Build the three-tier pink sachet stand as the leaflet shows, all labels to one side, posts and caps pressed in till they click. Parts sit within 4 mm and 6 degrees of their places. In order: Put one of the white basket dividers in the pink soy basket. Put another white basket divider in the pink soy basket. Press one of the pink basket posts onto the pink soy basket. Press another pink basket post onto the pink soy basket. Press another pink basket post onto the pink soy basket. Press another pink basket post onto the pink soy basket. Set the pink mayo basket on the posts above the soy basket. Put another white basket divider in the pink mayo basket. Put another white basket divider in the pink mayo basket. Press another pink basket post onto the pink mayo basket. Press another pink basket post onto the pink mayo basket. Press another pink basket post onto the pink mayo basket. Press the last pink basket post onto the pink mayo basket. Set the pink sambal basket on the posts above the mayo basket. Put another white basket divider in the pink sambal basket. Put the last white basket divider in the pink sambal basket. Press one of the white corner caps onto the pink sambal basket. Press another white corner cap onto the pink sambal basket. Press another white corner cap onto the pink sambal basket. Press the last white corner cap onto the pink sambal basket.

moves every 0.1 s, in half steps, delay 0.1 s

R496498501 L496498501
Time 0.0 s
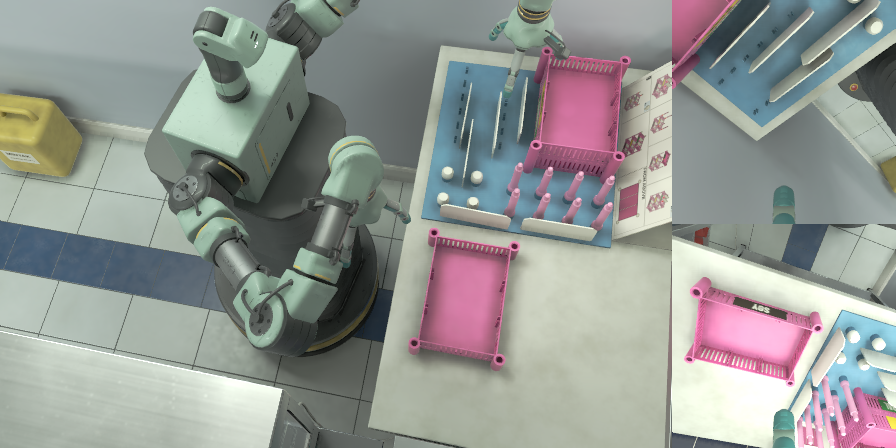C567 R488807376500600500541500591142t500418647i571541647m429541647e455772319 L571808464500600500459500409142t500582647i571459647m429459647e528763518

Lt500502499i502499499m498499499
Lt500510495i509495495m491495495
Lt500519488i517490489m483490489
R498498499 L498496499t500522484i521488485m479488485
Lt500518486i516491487m484491487
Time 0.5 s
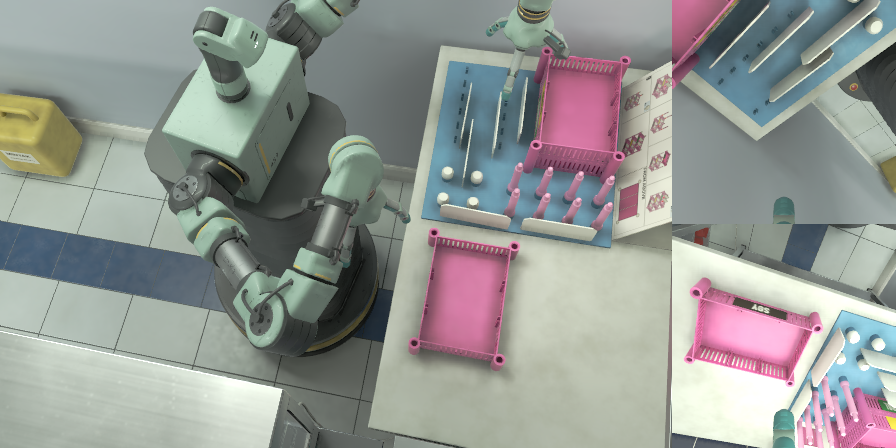C567 R488807376500600500541500591142t500418647i571541647m429541647e455772319 L571808464500600500459500409142t500600635i587450637m413450637e528763518

Lt500509491
Lt500503497
Lt500500499
hold
R496494501 L496494501
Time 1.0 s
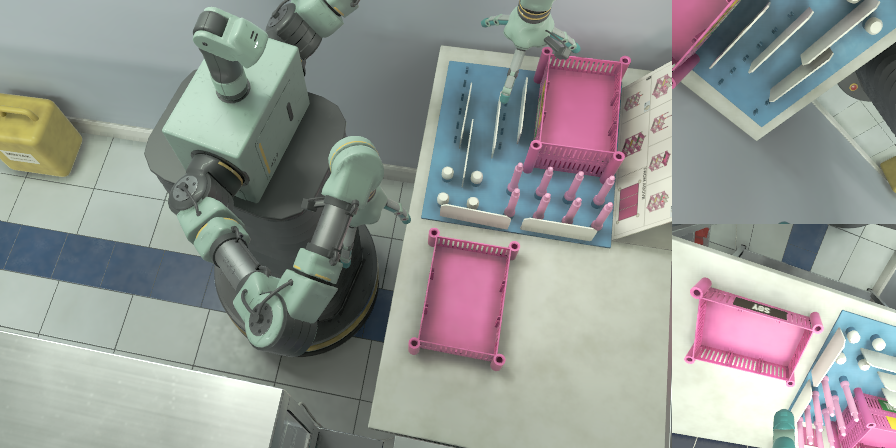C567 R488807376500600500541500591142t500418647i571541647m429541647e455772319 L571808464500600500459500409142t500609627i595445629m405445629e528763518

R498482501e502486499 L496482501e503486495
R498466501e502470499 L496466501e503470495
R498448501e500452500 L496448499e504452493
R496438501e501442502 L496436499e502444491
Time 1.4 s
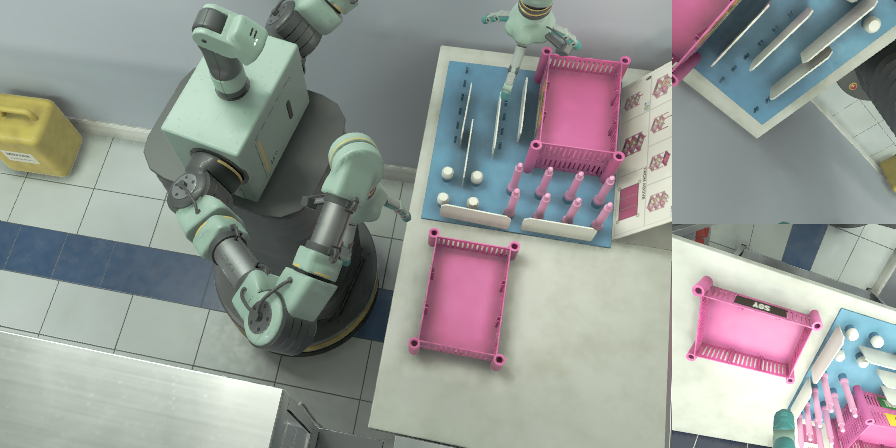C567 R488802376500600500541500591142t500418647i571541647m429541647e455768319 L571803464500600500459500409142t500609627i595445629m405445629e528758518

R496434501e499438502 L496432499e501440489
R496438501e501444502 L498438501e502444491
R496444499e500448500 L498444501e504448493
R498446499e502450499 L498446501e504450493
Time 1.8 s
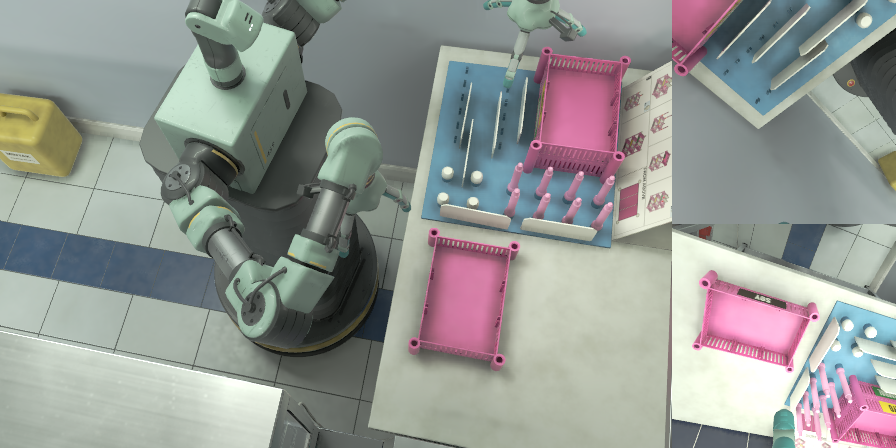C567 R488792376500600500541500591142t500418647i571541647m429541647e454757320 L571792464500600500459500409142t500609627i595445629m405445629e527748518

R498450499e502452499 L498448499e504450493
R498450501e502452499 L496448499e505452495
R496450501e502452499 L496448499e504450493
R496450501e502452499 L496448501e505452495
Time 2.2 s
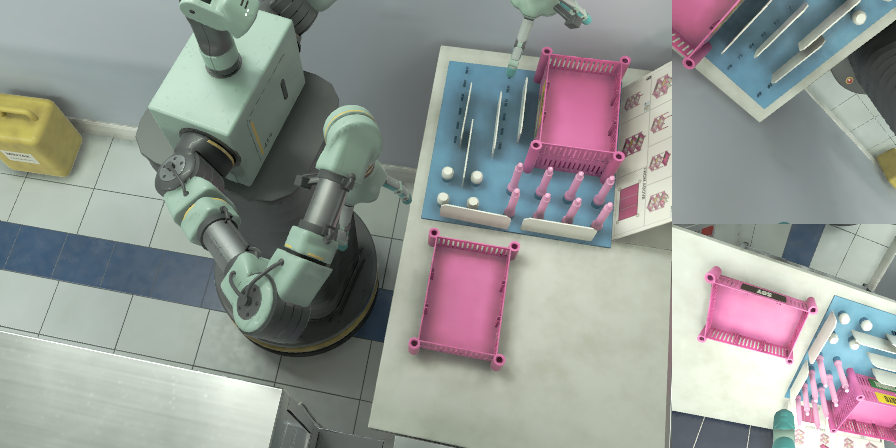C567 R488783376500600500541500591142t500418647i571541647m429541647e454748320 L571783464500600500459500409142t500609627i595445629m405445629e527739518

R496458501e503458497 L496458501e505456497
R496472501e503472497 L496472501e507470496
hold
R498496499
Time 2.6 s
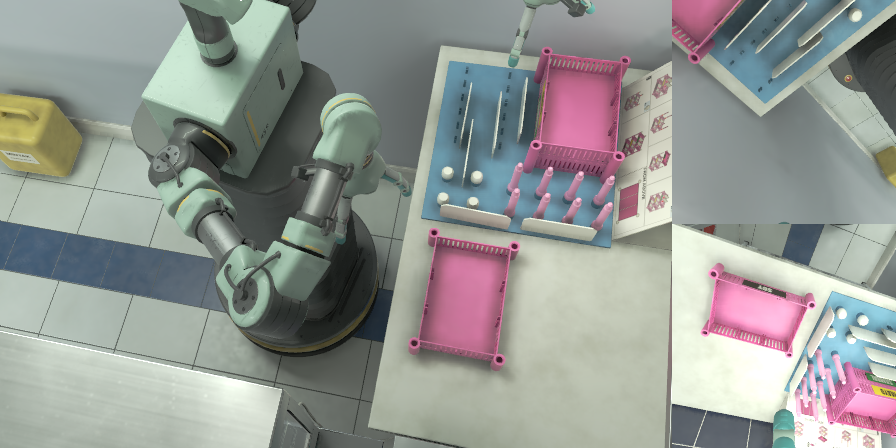C567 R488777376500600500541500591142t500418647i571541647m429541647e455742319 L571777464500600500459500409142t500609627i595445629m405445629e528732518

L498498499
hold
hold
hold
R495504514504494499500t500508500i493496500m507496500 L492514492t500491507i492505505m508505505
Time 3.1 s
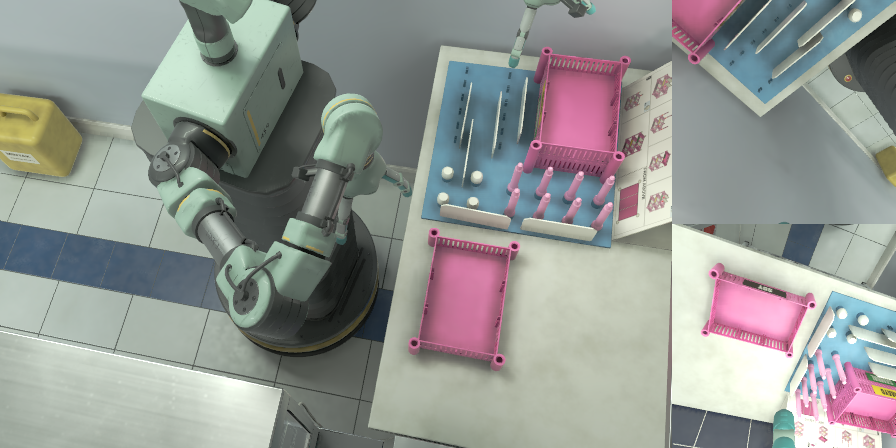C567 R488777376500600500541500591142t500418647i571541647m429541647e455742319 L571778464500600500459500409142t500609627i595445629m405445629e528733518

R496514530510488497500t500512500i490494500m510494500 L486538479500498500500t500488510i489506508m511506508
R504534555522474498500t500511500i491495500m509495500 L478570463500494500500t500488509i490506507m510506507
R515550579536464497500t500508499i491495499m509495499 L468592449500492500500t500489508i490505507m510505507
R519562601552458494500t500506500i491495500m509495500 L457610441500490500500t500490508i490506508m510506508
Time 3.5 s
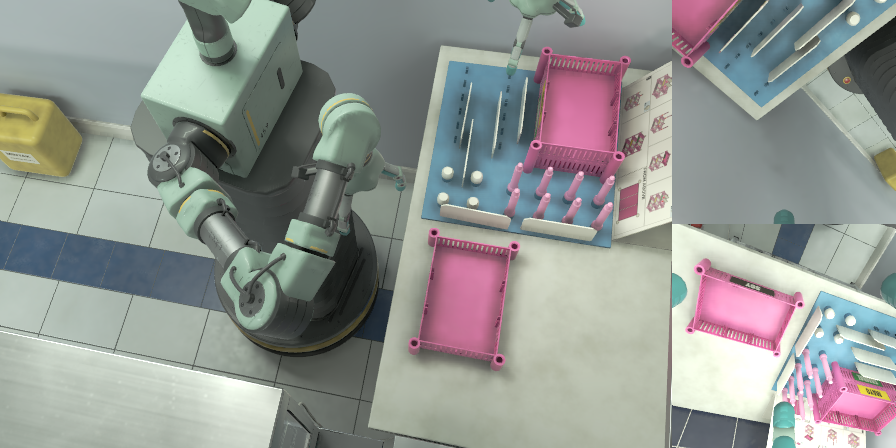C567 R489781382500600508532492594123t500431647i560535647m440535647e460751320 L569786460500600500461500408142t500596637i585451637m415451637e531738518

R516562614564458493500t500505500i491495500m509495500 L451618439500490500500t500491506i489506508m511506508
R511552613574464491500t500506500i490494500m510494500 L441622443500488500500t500491505i490506506m510506506
R506538608580472489500t500507500i490494500m510494500 L433622450498488499500t500491503i489506504m511506504
R506522592584482490500t500508500i490494500m510494500 L427622459498488499500t500493502i490506502m510506502
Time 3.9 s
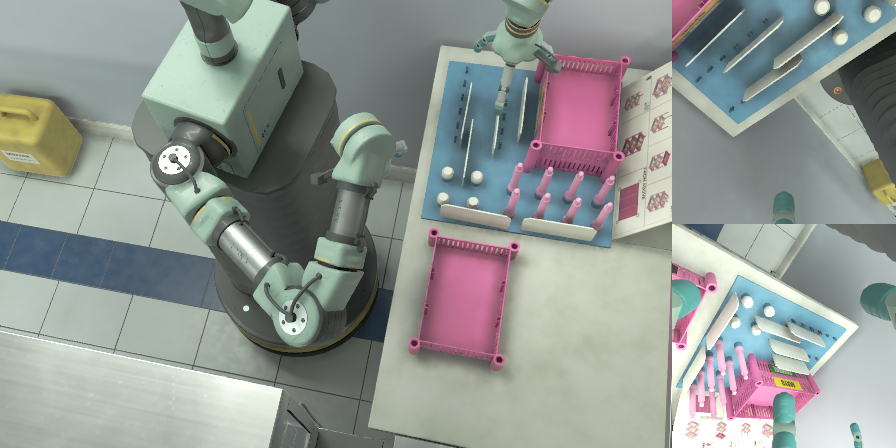C567 R492792402498589545508456589100t500438647i548528647m452528647e468777321 L561807450500600501467501406142t500584645i572458645m428458645e536750515

R508510577587492491500t500508500i490494500m510494500 L421622469498488501500t500495501i489506501m511506501
R515504556585504492500t500508500i490494500m510494500 L420622480498488501500t500496500i490506500m510506500
R522500536585514494500t500508500i490494500m510494500e439684529 L418624489498488501500t500494500i490506500m510506500
R528502513582524497500t500508500i489494500m511494500e418682534 L421624498500488500500t500490500i490506500m509506500
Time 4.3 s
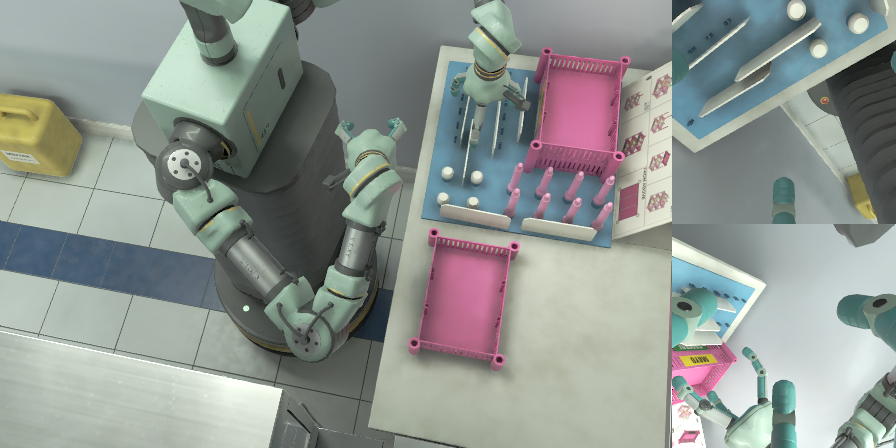C567 R495793417500556583501417556074t500449647i536521647m464521647e463809325 L548829444500600500474500403124t500576647i558466647m442466647e540763514

R535508491579532502500t500512500i489494500m511494500e402674545 L423626506500488500500t500490500i490506500m510506500
R539520469574542505500t500512500i495497500m505497500 L428624511500490500500t500490500i490506500m510506500
R540534450570548508500t500512500i496498500m504498500 L438618515t500491500i490506500m510505500
R540554431565556512500t500506500 L457600511498496501500t500491500i490506500m510506500
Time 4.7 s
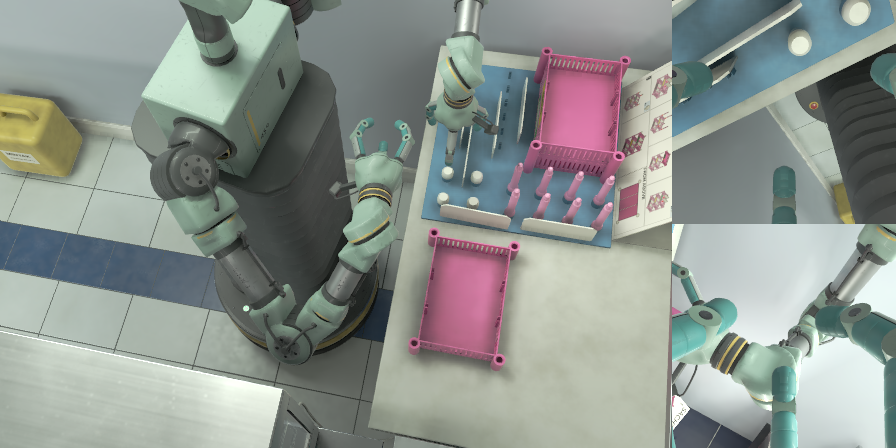C567 R502794415519513597509401511049t500463647i526515647m474515647e444837333 L535852445500600501481501402097t500563647i546474647m454474647e541777513

R536572416558560516500t500508497i487493495m513493495 L477576506t500491500i490506500m510506500
R526596404551564522500t500504500i499499500m501499500 L490544503t500491500i489506500m510506500
R516616396544566525500t500506499i494496498m506496498 Lt500490500i489506500m511506500
R503632394537566529500t500513496i487492494m513492494 L498504501t500490500i489506500m511506500
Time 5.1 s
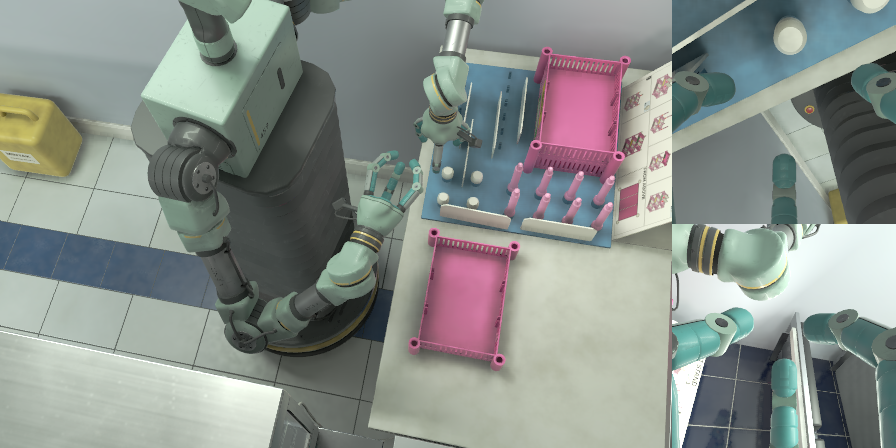C567 R509806400553484584515405473034t500471646i520512645m480512645e416855346 L531865446500600500482500402070t500551647i534481647m466480647e541784513

R489642395531562531500t500500501i504502501m496502501e353542593 Lt500488500i490506500m511506500
R472646404525558533500t500496502i509505503m491505503e363526592 Lt500488500i495503500m505503500
R460650411519554534500e374512587 Lt500488500i496502500m505503500
R448650421514552536500e384500578 Lt500487500
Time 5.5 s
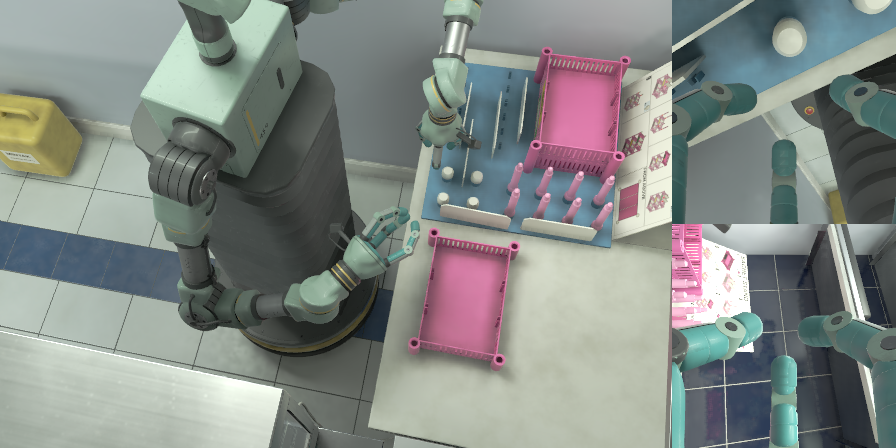C567 R508831381582484555517415450035t500473646i521512646m479512646e390861361 L531865446500600500482500402045t500537647i524486647m476486647e541784513

R437648428510548537500e395492573 Lt500496499i493504498m507504498
R425646435508544537500 Lt500488495i482510491m517510491
R416644440506542538500 Lt500497499i497502499m503501499
R406642449502538539500 Lt500490498i493504497m507504497
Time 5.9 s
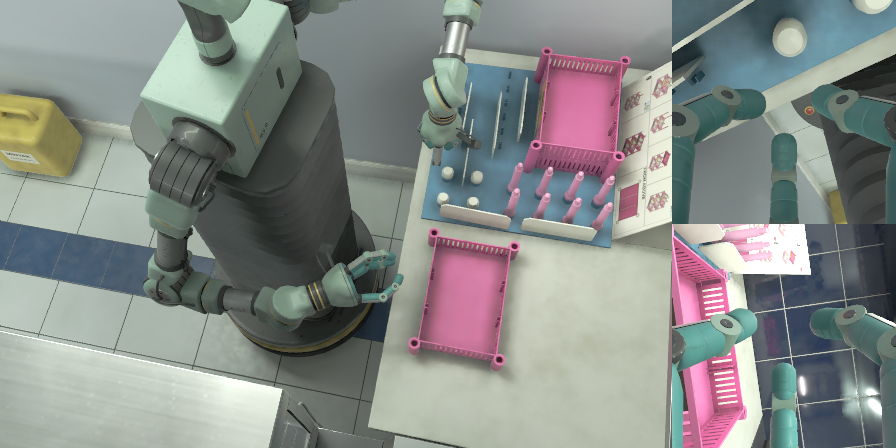C567 R497858367596501529519423439040t500472647i524514647m476514647e372859374 L531865446500600500482500402018t500524644i512493642m488493642e541785513

R399640455500536539500 Lt500502502i510494504m490494504
R393636462500532539500 Lt500503502
R386632468500530539500
R380628476498526540500
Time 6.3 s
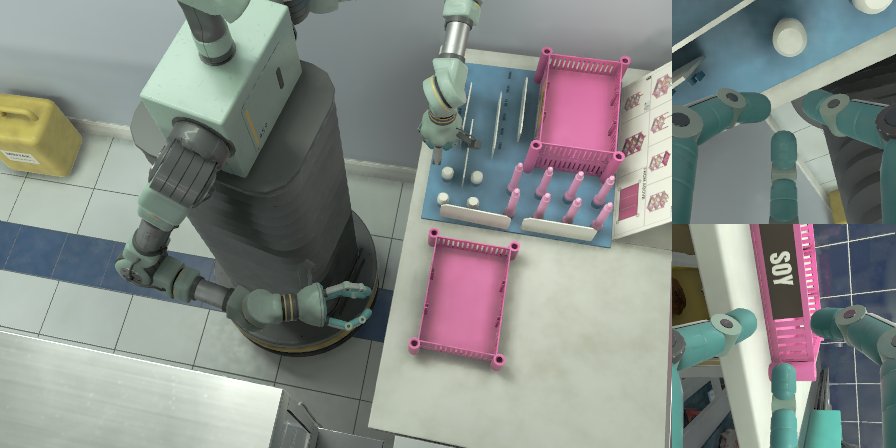C567 R482881359597521510523428435040t500472647i524514647m476514647e362855381 L531865446500600500482500402027t500523646i518489645m482489645e541785512

R375626482496524540500
R371624489496522540500
R368620496497520542500
R365618505497516542500
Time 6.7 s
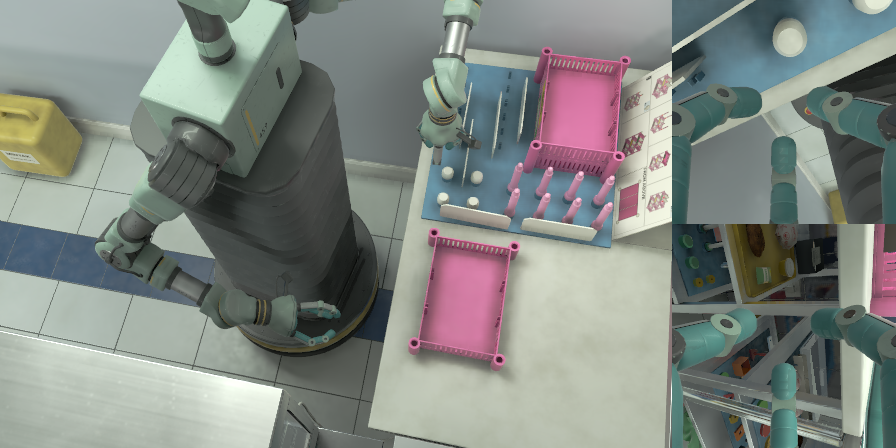C567 R458907355588546494530434431040t500472647i524514647m476514647e351847391 L531865446500600500482500402033t500525647i521488646m479487646e541785512

R364614511495512543500
R363612520495508543500
R363612528497506544500
R363612539497502544500e491490529
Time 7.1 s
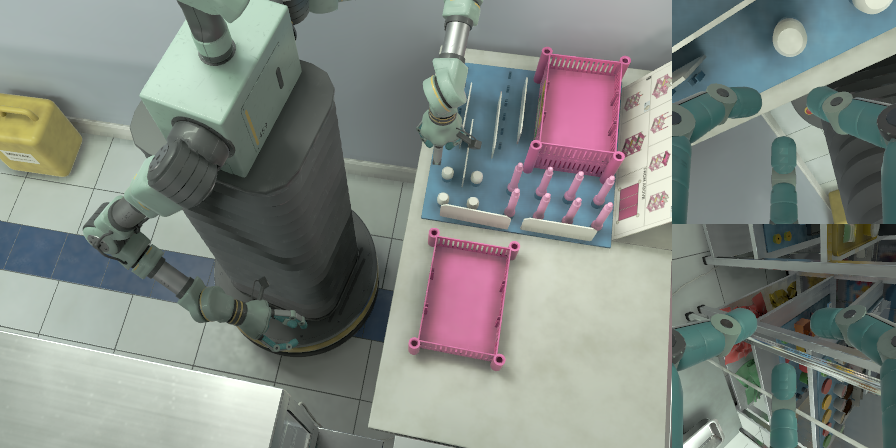C567 R434928357573567487542441431040t500472647i524514647m476514647e347844398 L531865446500600500482500402034t500525647i521487646m479487646e541785512

R367610546499496544500
R370610557499490544500
R377610566501484543500
R384612577501476543500
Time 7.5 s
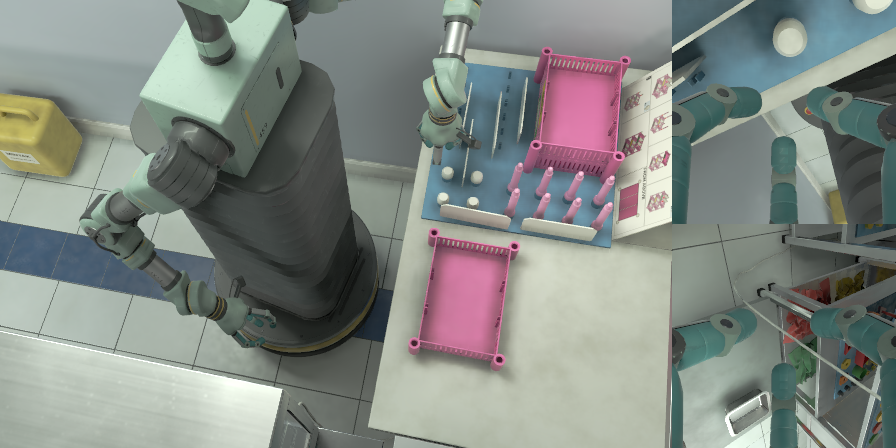C567 R413945364556582487555452432040t500472647i524514647m476514647e346843400 L531865446500600500482500402034t500525647i521487646m479487646e541785512

R392614585504468545500e533528499
R402616590504454545500
R410614588504442545500
R420606573505432540500
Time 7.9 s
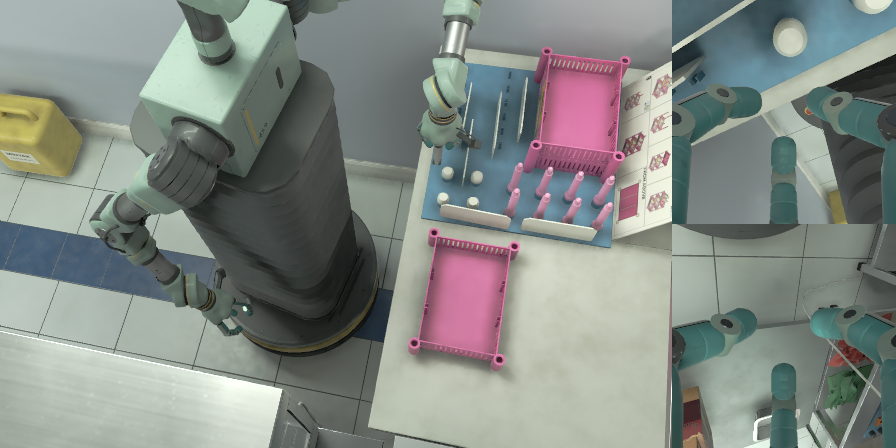C567 R392968380532595498580472447040t500472647i524514647m476514647e354849400 L531865446500600500482500402034t500525647i521487646m479487646e541785512

R431594552503428536500
R443574517500430531500
R452556492499436527500
R465536478499450521500
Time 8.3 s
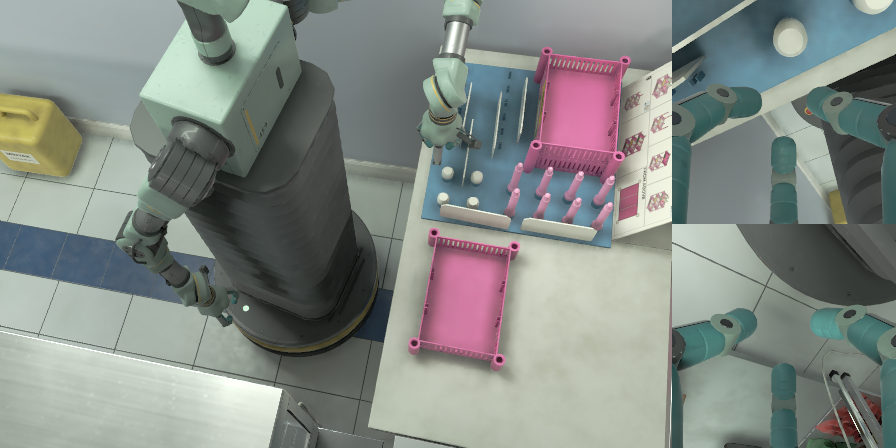C567 R381983389512599507598490481040t500472647i524514647m476514647e363856394 L531865446500600500482500402034t500525647i521487646m479487646e541785512

R475522478499466513500
R486510487500482506500
R494504493
hold
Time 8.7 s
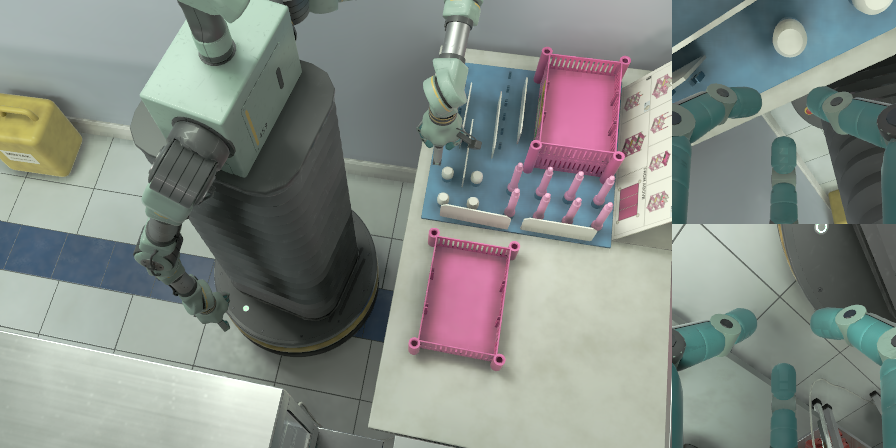C567 R375988386501600508600499505040t500472647i524514647m476514647e371860389 L531865446500600500482500402034t500525647i521487646m479487646e541785512

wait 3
L498496501
hold
L496494501
hold
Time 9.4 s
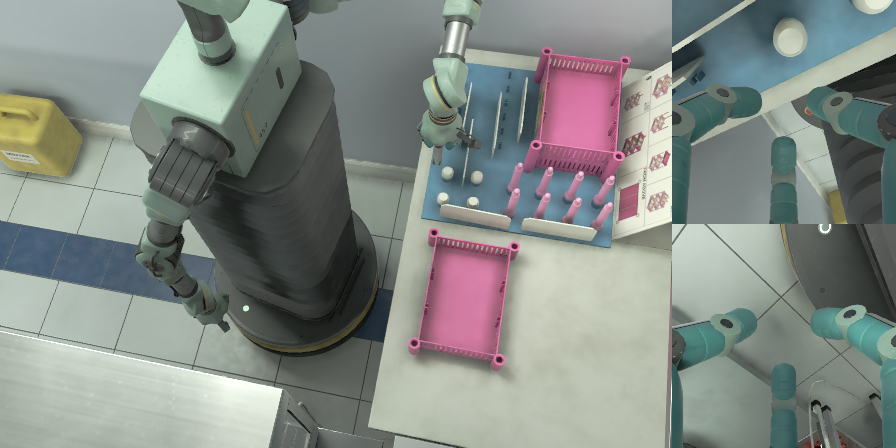C567 R375988385500600508600499506040t500472647i524514647m476514647e371860389 L531865446500600500482500402034t500525647i521487646m479487646e541784513

hold
hold
hold
B506495498
B517486494
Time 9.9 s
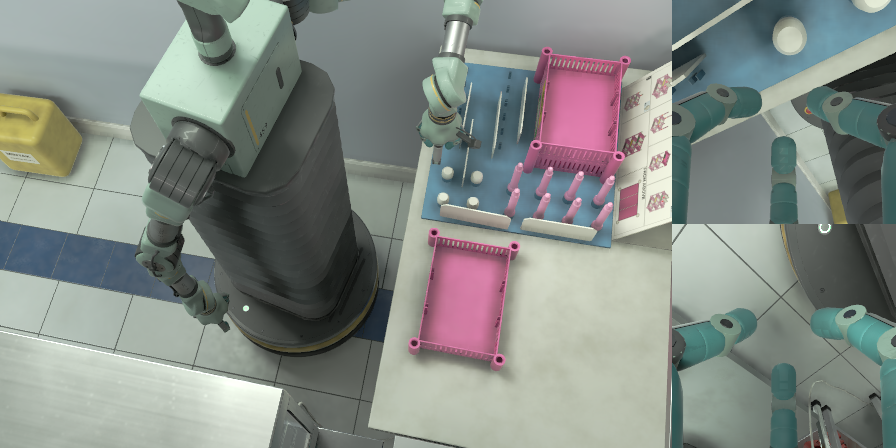C567 R375988385500600508600499506040t500472647i524514647m476514647e372860388 L531865446500600500482500402034t500525647i521487646m479487646e541784511

B528476490
B537469487
B543464486
L504500493 B545462485
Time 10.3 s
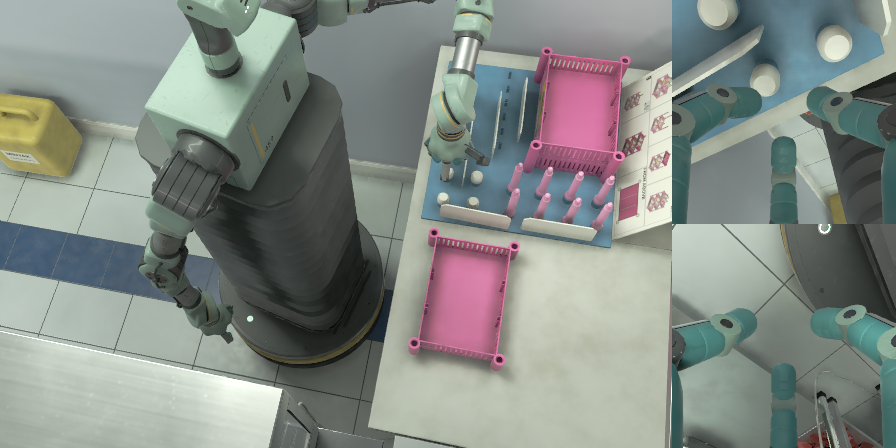C567 R379988374501600507600499503040t500472647i524514647m476514647e376860377 L537864432500600499479499402034t500525647i521487646m479487646e549784496

B542465486
B535470488
B526478491
B515487494
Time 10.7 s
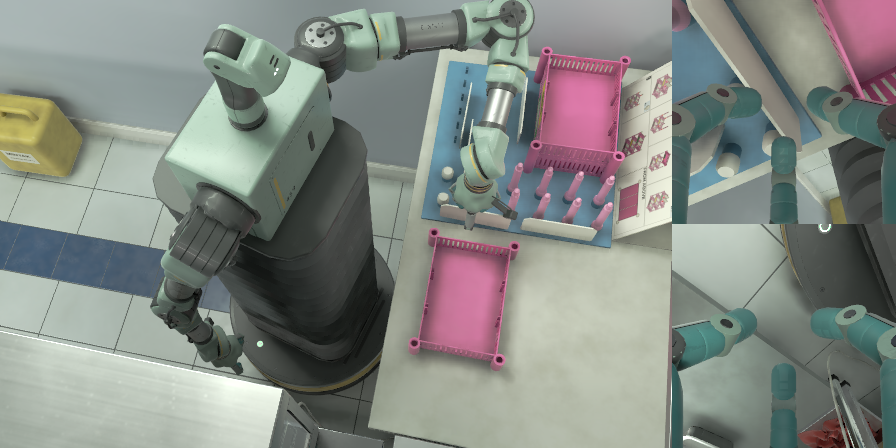C567 R388988352501600509600499499040t500472647i524514647m476514647e384860356 L548865401500600500475500403034t500525647i521487646m479487646e562784467

hold
R499498504498500501500
R499498503
hold
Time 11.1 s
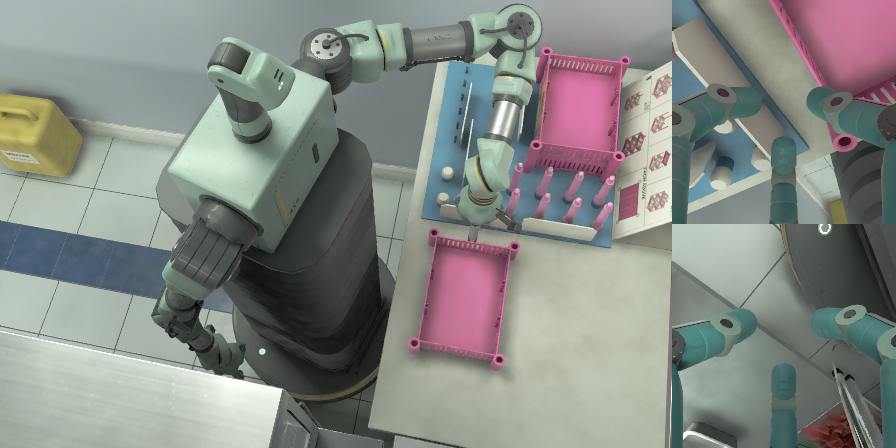C567 R388988351501600508600499498040t500472647i524514647m476514647e384860355 L548864400500600500474500403034t500525647i521487646m479487646e563784465

hold
hold
hold
hold
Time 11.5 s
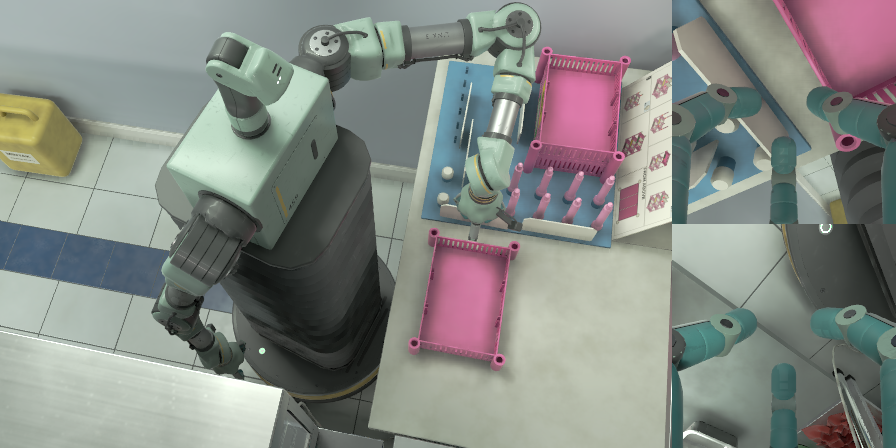C567 R388988350500600508600500498040t500472647i524514647m476514647e385860355 L549865399500600500474500403034t500525647i521487646m479487646e563784464

hold
hold
hold
hold
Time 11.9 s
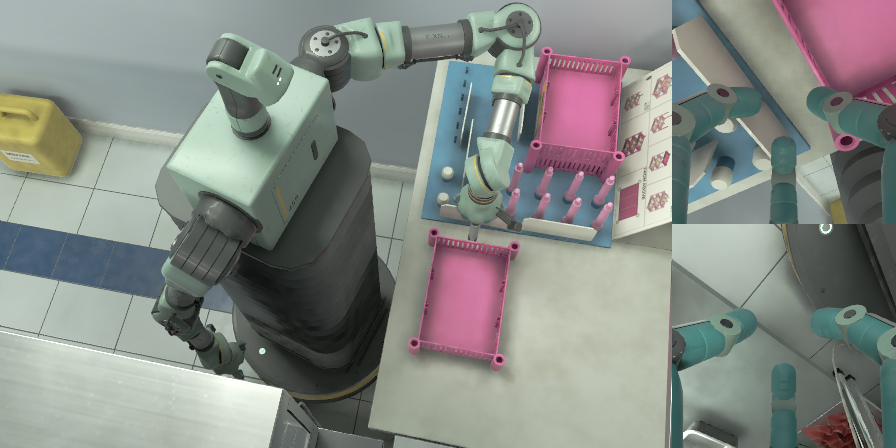C567 R388988351501600508600500498040t500472647i524514647m476514647e385860355 L548865399500600500474500403034t500525647i521487646m479487646e563784464

E501500
E516504
E540512
E563518
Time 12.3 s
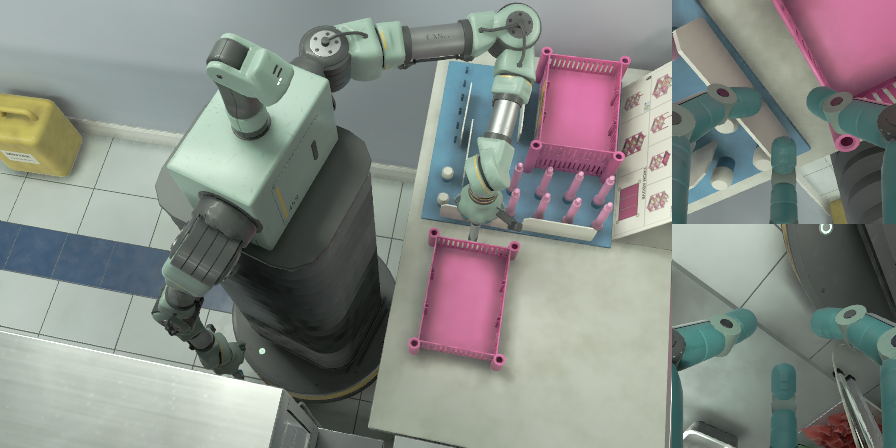C567 R388988350500600508600500498040t500472647i524514647m476514647e385860355 L549865399500600500474500403034t500525647i521487646m479487646e563784464

E569520
E552515
hold
hold
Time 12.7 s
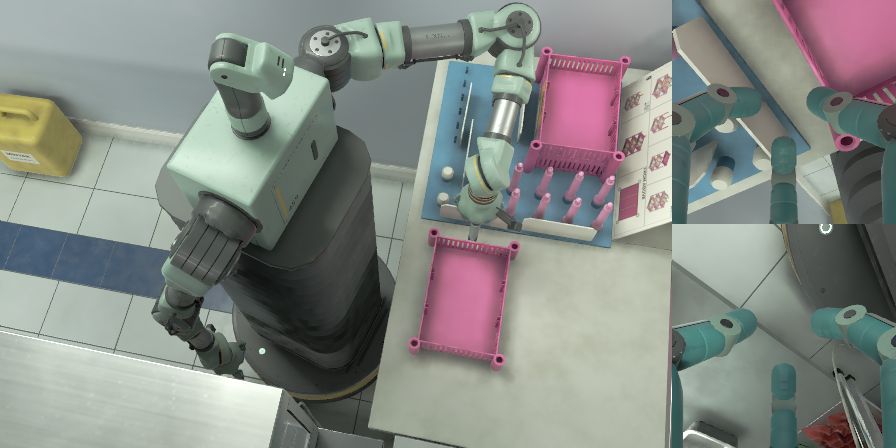C567 R388988350501600508600500498040t500472647i524514647m476514647e385860355 L548865399500600500474500403034t500525647i521487646m479487646e563784464

hold
hold
hold
hold
L503500524
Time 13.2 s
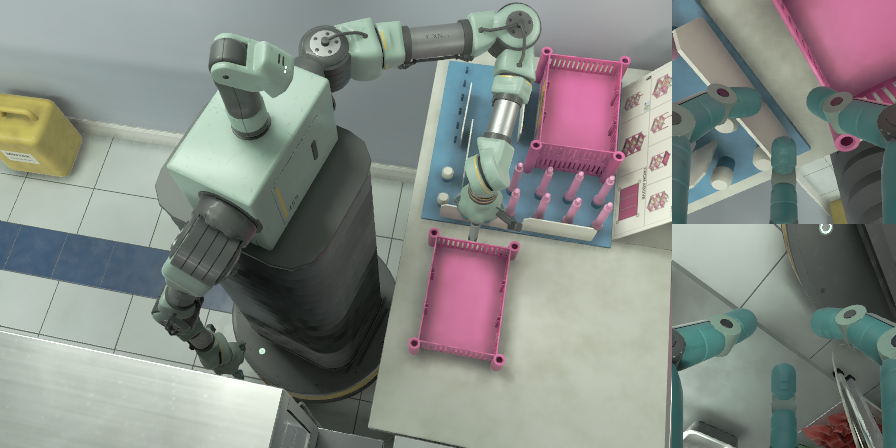C567 R388988350500600508600500498040t500472647i524514647m476514647e385860355 L548865399500600500474500403034t500525647i521487646m479487646e563784464

L507504548
L512506566
L514506566
L509504546
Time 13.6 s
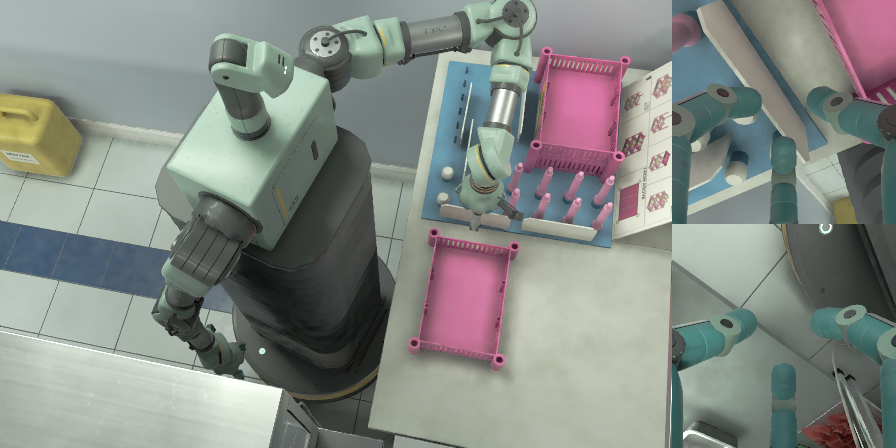C567 R388988350501600508600500498040t500472647i524514647m476514647e385860355 L550866407500600500474500403034t500525647i521487646m479487646e562784471

hold
hold
L498498500
hold
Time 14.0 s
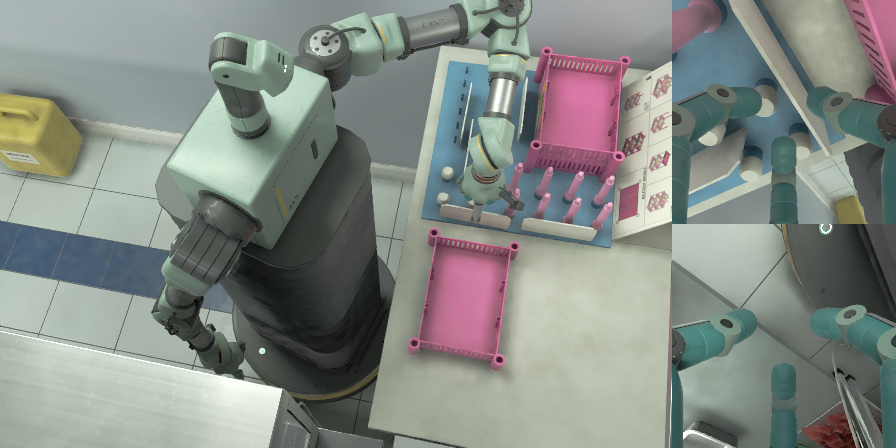C567 R388988350500600508600500498040t500472647i524514647m476514647e385860355 L551866411500600500474500403034t500525647i521487646m479487646e560784477

Lt500496500i497502500m503502500
L496510500t500495500
L494524500t500495500i497502500m503502500
L494538500t500495500i497502500m504502500
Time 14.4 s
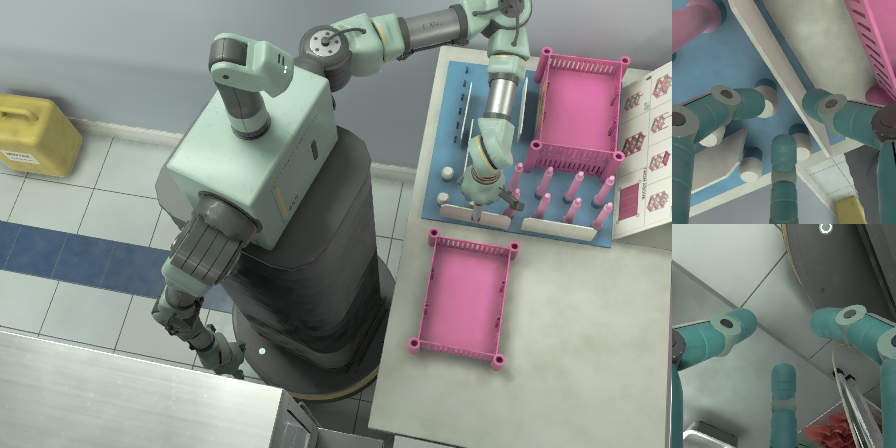C567 R388988350501600508600500498040t500472647i524514647m476514647e385860355 L551868411500600500474500403026t500520647i519489646m481489646e560785476

L496542500t500495500i497502500
L498536500t500495500i496502500m504502500
L498524500t500495500i496502500m504502500
Lt500495500i496502500m504502500
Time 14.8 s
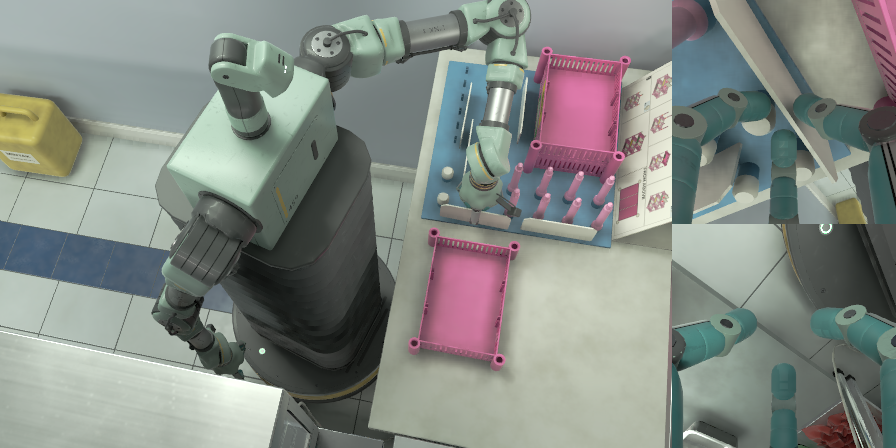C567 R388988350500600508600500498040t500472647i524514647m476514647e385860355 L551875411500600500474500403017t500515647i515491646m485491646e560789476

L498502500t500495500i496502500m504502500
Lt500495500i496502500m504503500
Lt500495500i496503500m504503500
Lt500500499i496503500m504503500
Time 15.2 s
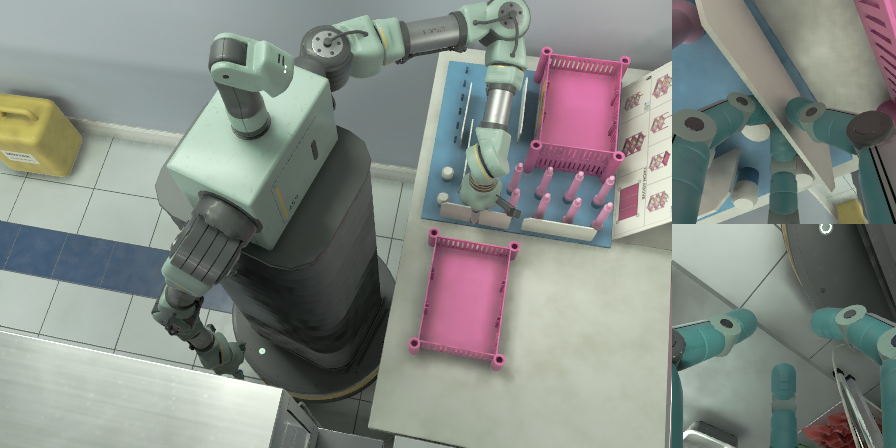C567 R388988350501600508600500498040t500472647i524514647m476514647e385860355 L551876411500600500474500403007t500509647i511493647m489493647e560790475

Li495503500m505503500
Li497503499m506504499
L498494500i499502499m504503499
L496474500t500494498i495504497m504503497
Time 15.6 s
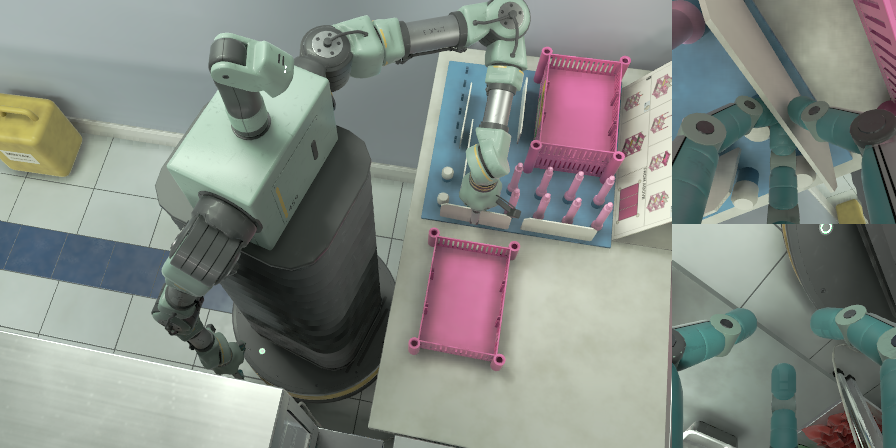C567 R388988350500600508600500498040t500472647i524514647m476514647e385860355 L551876411500600500474500403004t500512647i508495647m493495648e560790475

L496450498t500491496i490506494m509506493
L496426486t500489495i487508492m512508492
L491412468502500500500m511508492
L484416432502500502500
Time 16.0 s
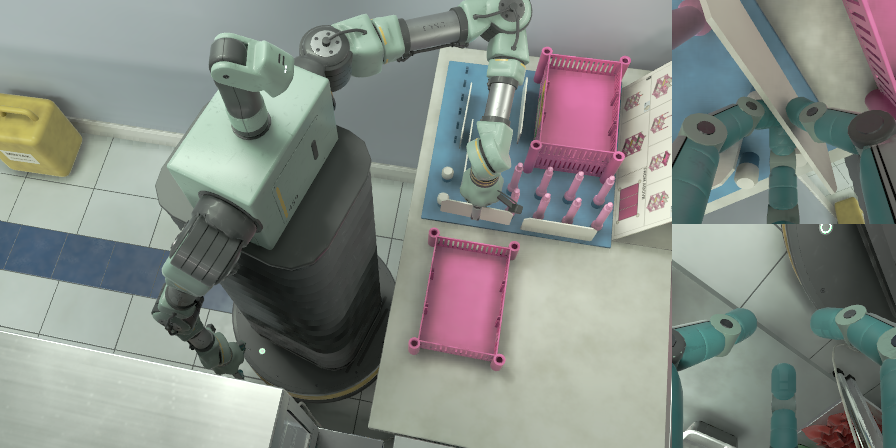C567 R388988351500600508600500498040t500472647i524514647m476514647e385860355 L551867410500600500474500403001t500510646i506496646m494496646e560786476

L479428397502498504500t500490495i489507493
L475452369
L470472355502496506500
L468490351
